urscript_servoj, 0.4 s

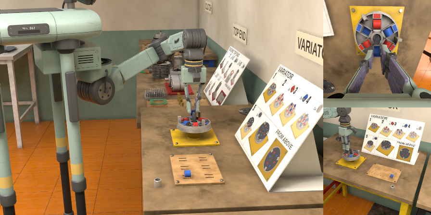R joints -24 105 66 119 64 102 10, 517 -236 110, 0 0 -100, -93 36 1, 16. Torso joints 560. Base. Camera -174 -1504 555, 39 87 -30, 91 -41 -1
servoj([-0.4224, 1.8355, 1.1590, 2.0801, 1.1257, 1.7855, 0.1737])
rq_move(220)
set_torso([0.560])
set_base([0.000, 0.000, 0.0000])

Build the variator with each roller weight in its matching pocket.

servoj([-0.4275, 1.8134, 1.1918, 2.1093, 1.1588, 1.7600, 0.1677])
rq_move(228)
set_base([0.000, 0.000, -0.0001])
